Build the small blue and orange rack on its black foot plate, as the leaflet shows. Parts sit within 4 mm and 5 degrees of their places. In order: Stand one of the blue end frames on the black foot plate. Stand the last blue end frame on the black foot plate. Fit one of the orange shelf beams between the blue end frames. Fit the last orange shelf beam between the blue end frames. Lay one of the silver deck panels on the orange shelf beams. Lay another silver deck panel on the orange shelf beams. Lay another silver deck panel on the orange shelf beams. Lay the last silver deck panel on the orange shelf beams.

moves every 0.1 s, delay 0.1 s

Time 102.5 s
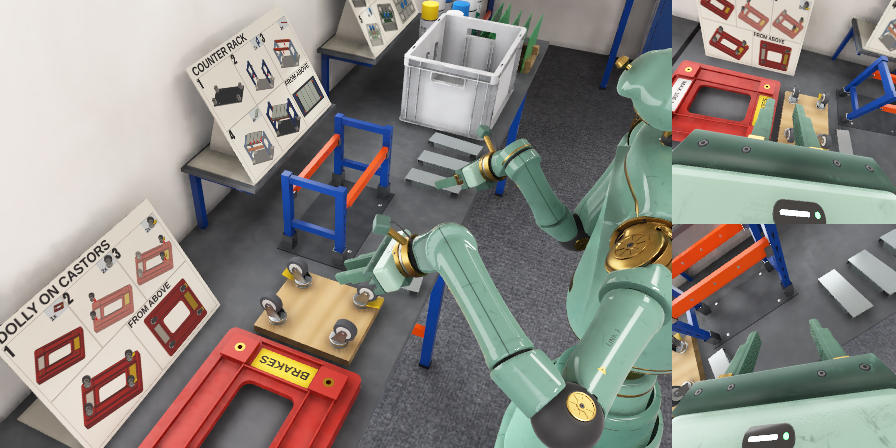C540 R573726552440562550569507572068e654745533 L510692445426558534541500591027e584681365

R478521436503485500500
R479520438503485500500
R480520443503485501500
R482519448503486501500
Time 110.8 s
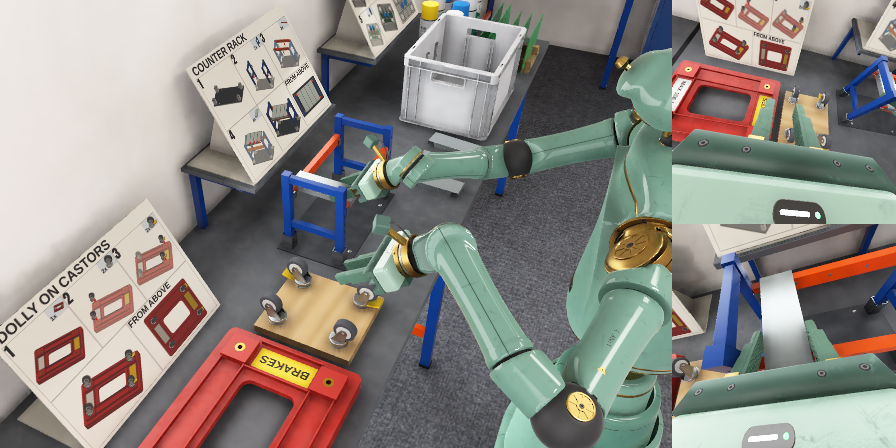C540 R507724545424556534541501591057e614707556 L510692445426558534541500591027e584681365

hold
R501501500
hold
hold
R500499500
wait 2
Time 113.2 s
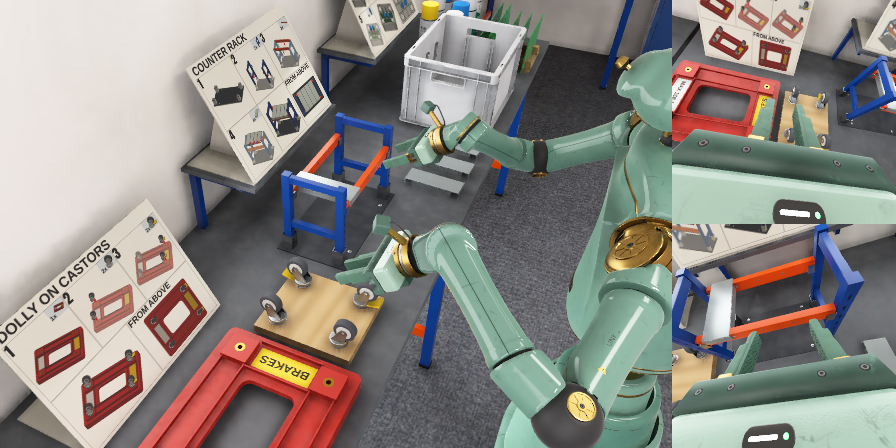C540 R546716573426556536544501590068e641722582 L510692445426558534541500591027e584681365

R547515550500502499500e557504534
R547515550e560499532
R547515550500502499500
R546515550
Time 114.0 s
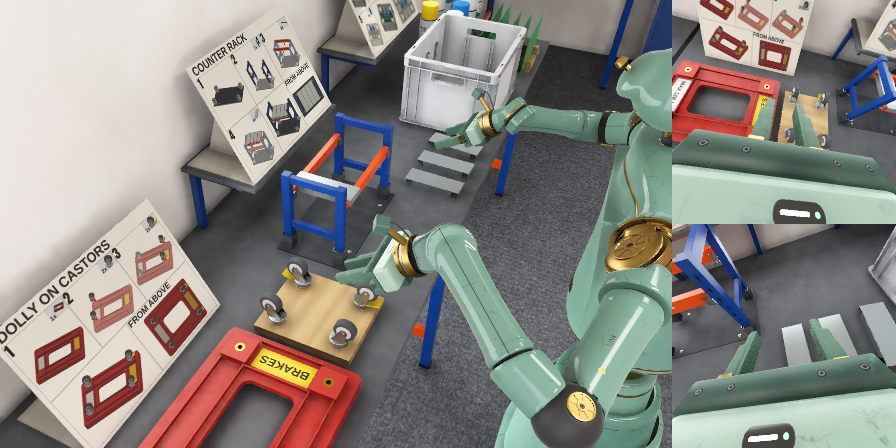C540 R584728613428557540548500588068e694709604 L510692445426558534541500591027e584681365

R543513546500502500500e549446511
R535510537e534450508
R527508529
R523508525e516474500
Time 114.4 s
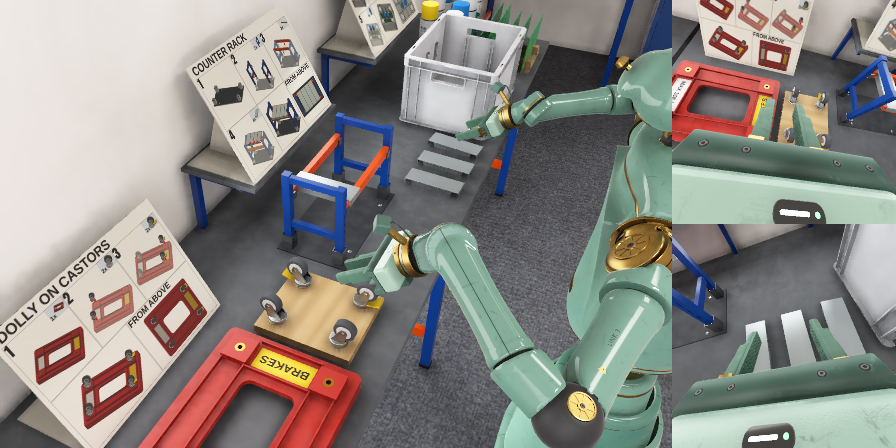C540 R599733630428557541550501587068e710689608 L510692445426558534541500591027e584681365

R527511528e520496492
R532514534500501499500e524509487
R533515536500502499500
R528515533
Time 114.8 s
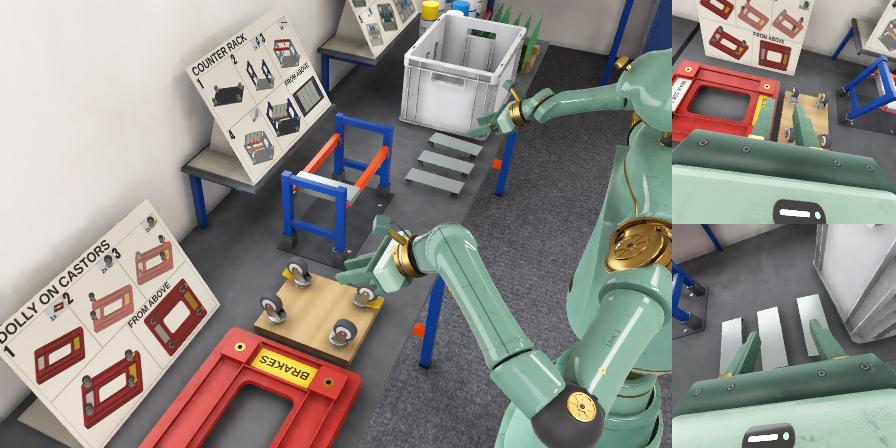C540 R611738643429557541550500586068e718689604 L510692445426558534541500591027e584681365

R519518526
R510520520
R502519513500501500500
R499516508
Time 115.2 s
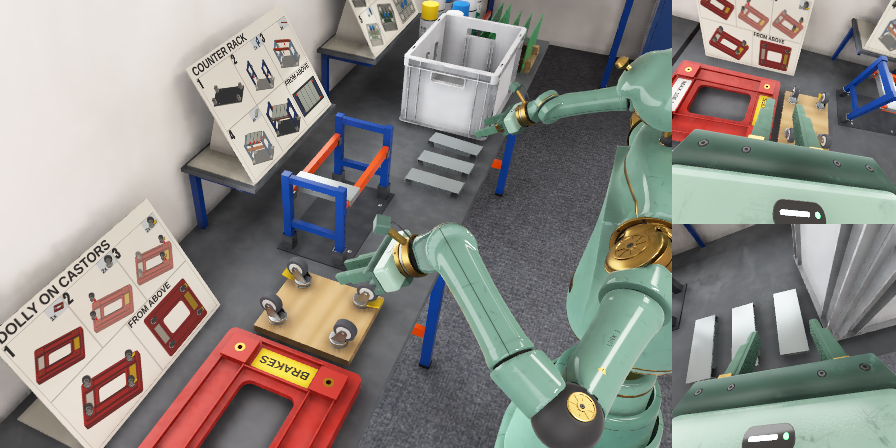C540 R616746652429557542551500586068e717688604 L510692445426558534541500591027e584681365

R498510503
R499505501
hold
hold
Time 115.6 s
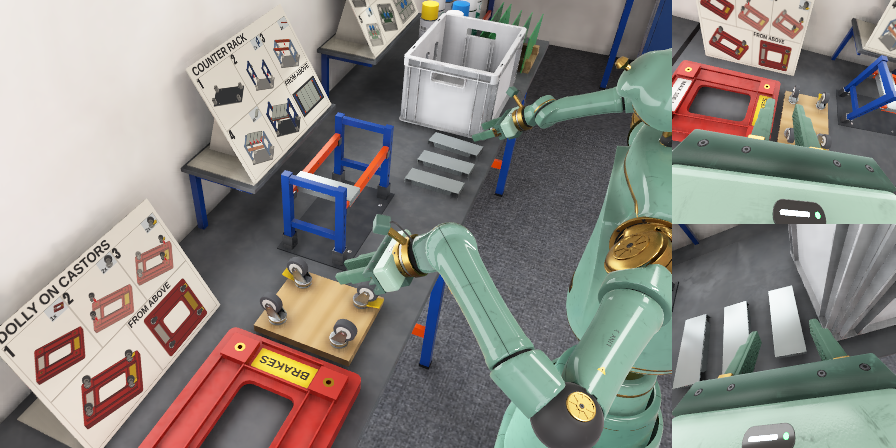C540 R615749653430557542551500586068e716689605 L510692445426558534541500591027e584681365

hold
R497508502
R493516504
R491520505
R491520504501500500500
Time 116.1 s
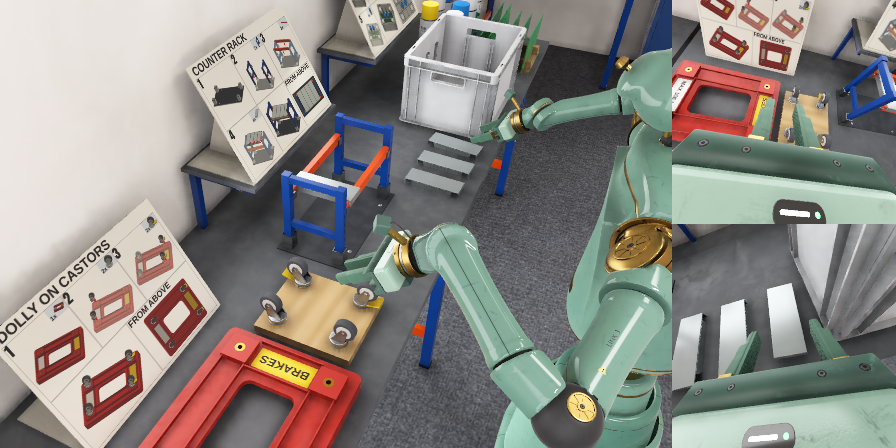C540 R613753654430557542551501586068e712693605 L510692445426558534541500591027e584681365

R492519504
R493517504
R495514503
R496511503
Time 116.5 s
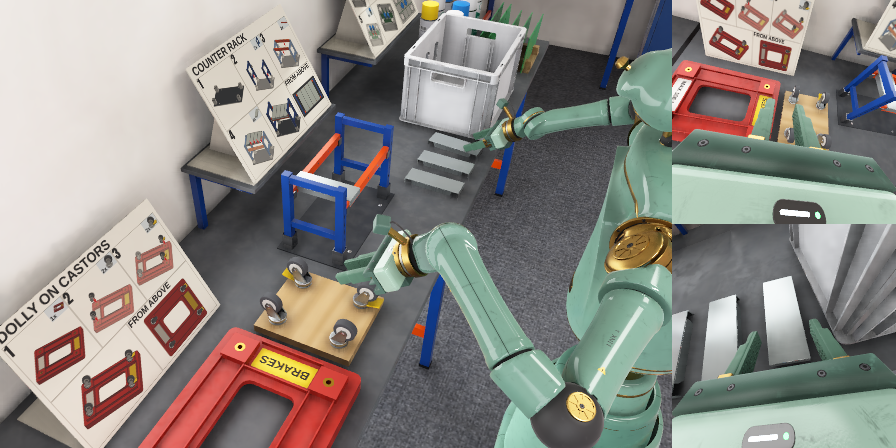C540 R609761655430557542551500586068e708701605 L510692445426558534541500591027e584682365

R497508502
R497506501
hold
hold
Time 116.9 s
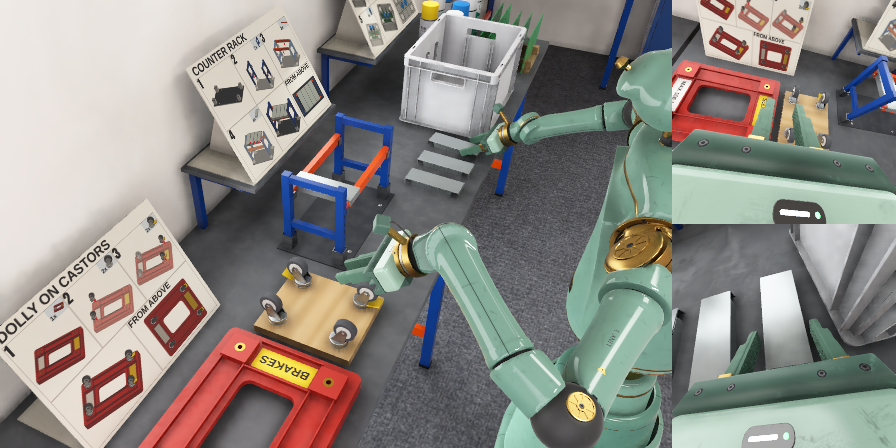C540 R608765656430557542551500586068e706703604 L510692445426558534541500591027e584682365

R501500500
R500500500500500500460
R500500500500500500460
R500500500500500500460
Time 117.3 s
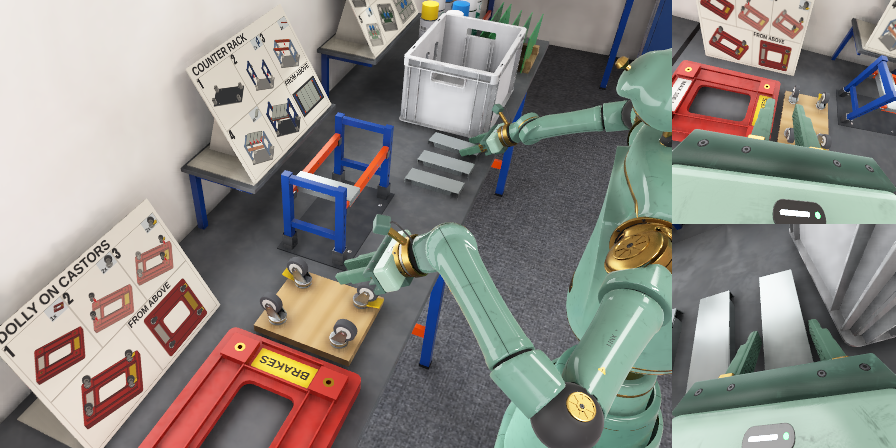C540 R608765656430557542551500586057e706703604 L510692445426558534541500591027e584681365

R501500500500500500490
R501500500500500500490
R500500500500500500490
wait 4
R500492499
R500482499
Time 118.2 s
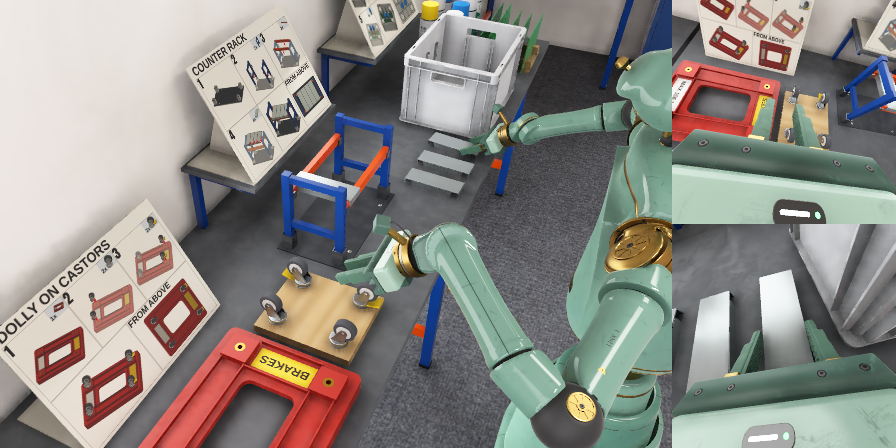C540 R608764656430557542551500586057e706702604 L510692445426558534541500591027e584682365

R498470498e506484504
R494464495e505480505
R487460489
R480458482500499501500
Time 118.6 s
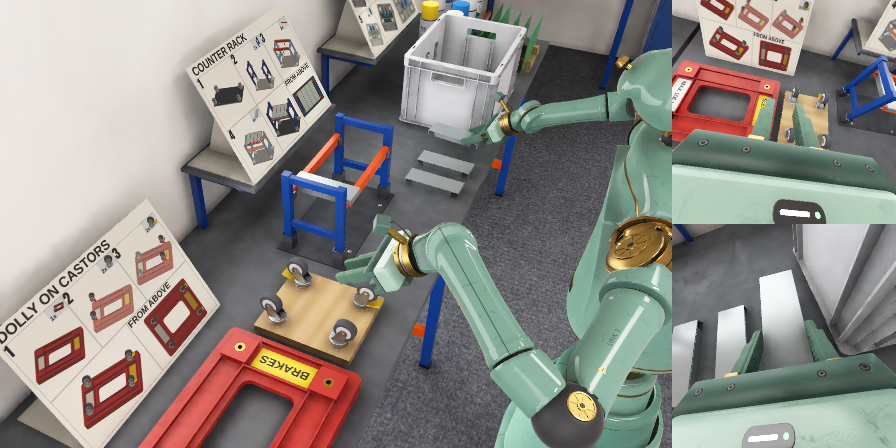C540 R605751654430557542551500586057e708695607 L510692445426558534541500591027e584681365

R472456475
R466455469500498500500
R462455466500498500500
R461456464
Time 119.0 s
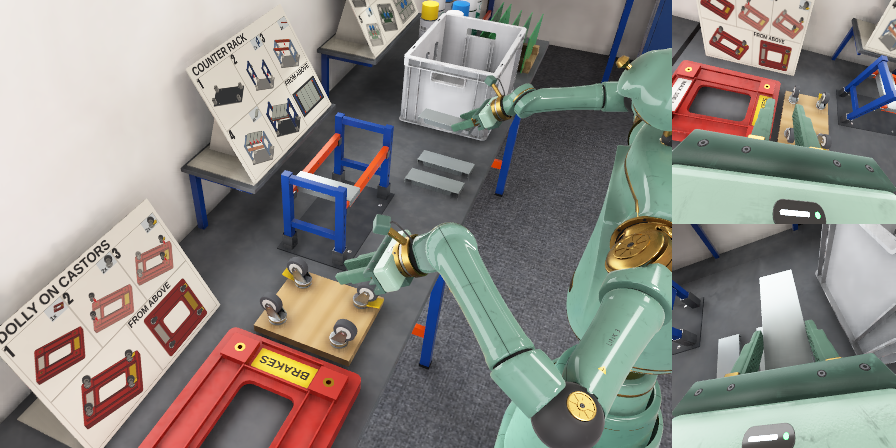C540 R592732642429558541550500587057e702694609 L510692445426558533541500591027e584681365

R459458463500498501500
R458459462
R457460461500498500500e446520497
R457461461500498500500e442516494
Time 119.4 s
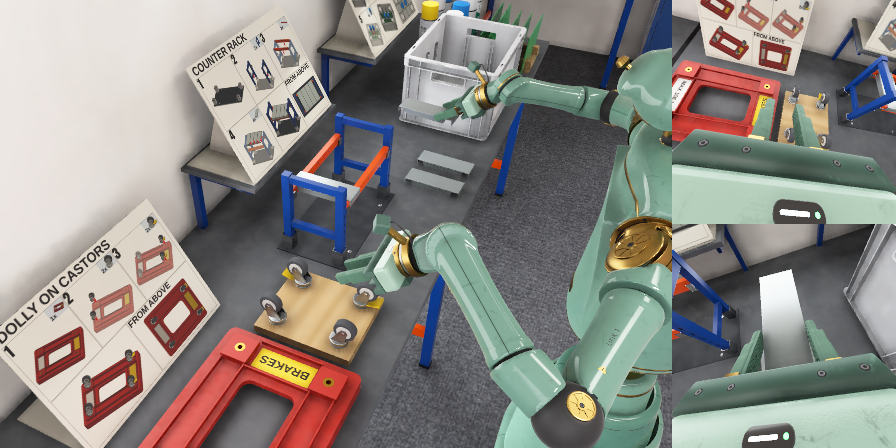C540 R575715627428558539548500588057e684703608 L510692445426558533541500591027e584681365

R457462461500497501500e439510491
R457463460
R456465459500498501500
R455466459
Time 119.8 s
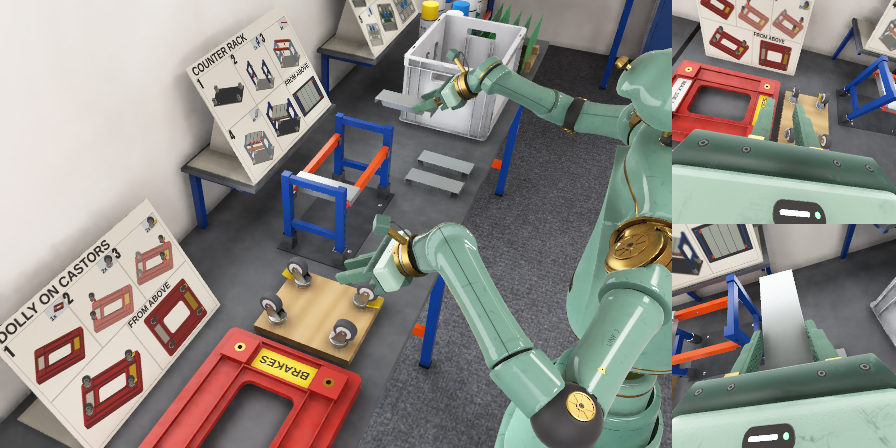C540 R556700610427557537546500589057e658705604 L510692445426558533541500591027e584681365

R454470458500498501500
R455474458500498501500
R458484462500498501500
R463495468
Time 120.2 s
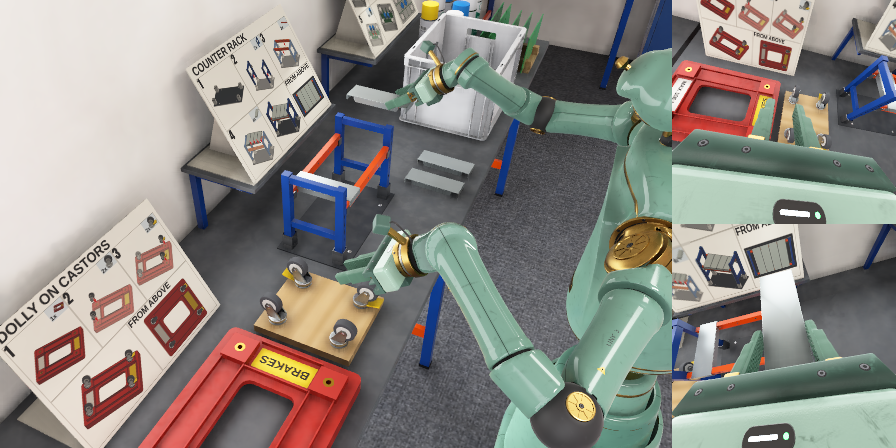C540 R538690594426557535543500590057e635699594 L510692445426558533541500591027e584681365

R472513477500498501500
R480528486
R488539494
R493541498
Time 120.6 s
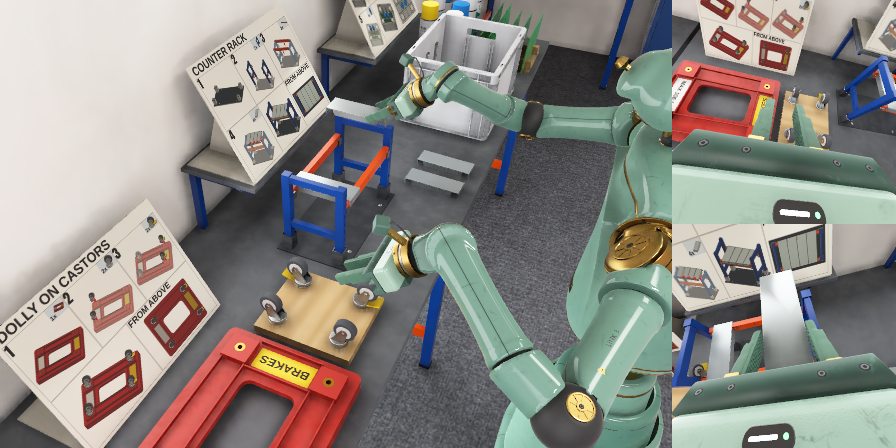C540 R528699586425557534542501591057e630701588 L510692445426558534541500591027e584681365

R497539501
R498533502
R499525501
R500518501
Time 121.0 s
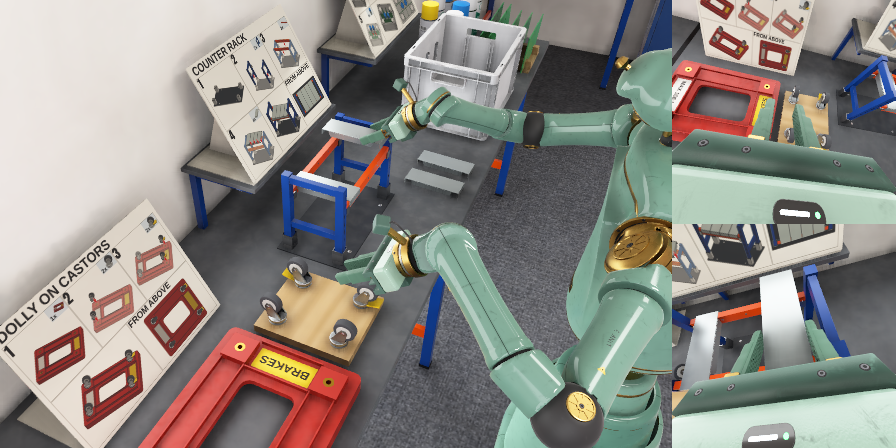C540 R526713587425557534542501591057e633707587 L510692445426558534541500591027e584681365

R500511501
hold
R501500500
hold
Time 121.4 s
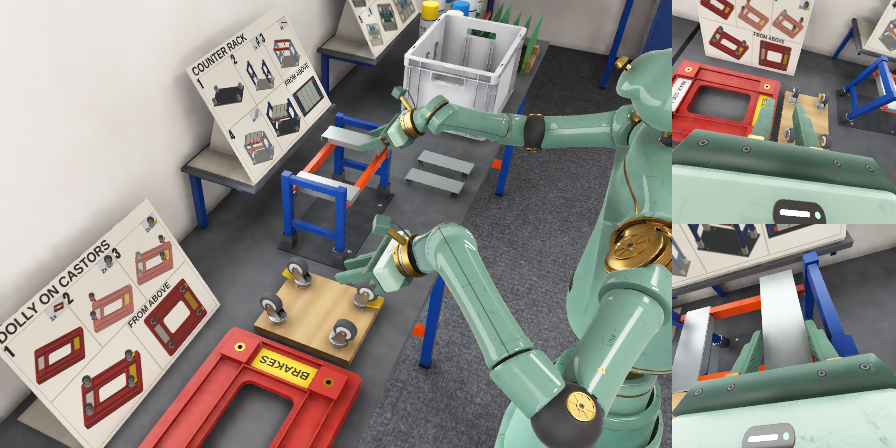C540 R526716587425557534542501591057e633708587 L510692445426558534541500591027e584681365

R501499500501500500500
hold
R500500499
R501502499
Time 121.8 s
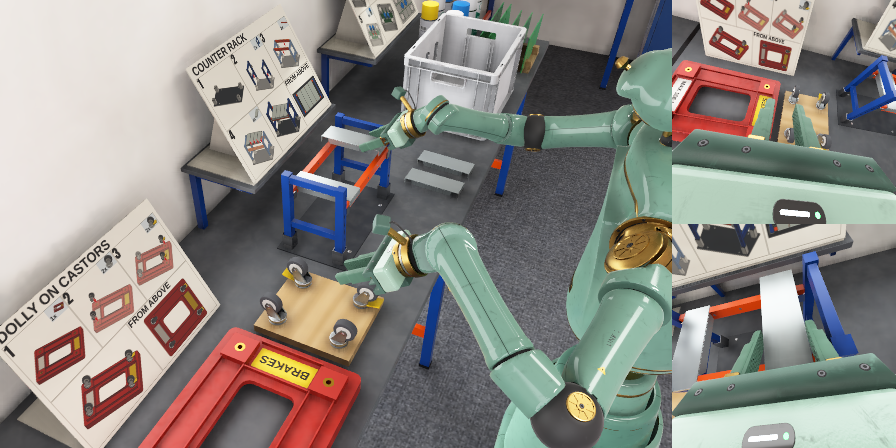C540 R526716587425557534542500591057e633708587 L510692445426558534541500591027e584681365

R501505499
R502506499501500500500
R502506499
R501506499501500501500
